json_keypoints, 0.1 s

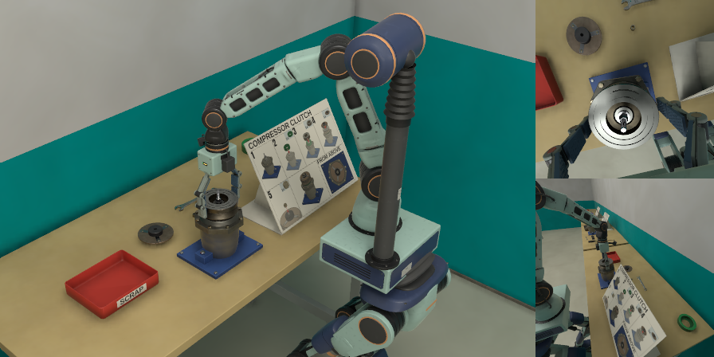R 383 259 168, -1 0 -100, 0 -100 0, 120. Base. Camera -790 1428 1259, 55 -65 -52, -76 -65 1
{"arm": {"points": [383.8, 259.8, 288.2, 383.4, 329.6, 168.0, 383.0, 189.3, 168.4]}, "base": [0.0, 0.0, 0.000]}

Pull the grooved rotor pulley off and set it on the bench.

{"arm": {"points": [383.8, 259.8, 288.4, 383.5, 318.5, 168.3, 383.2, 200.7, 168.5]}, "base": [-0.1, -0.2, 0.000]}
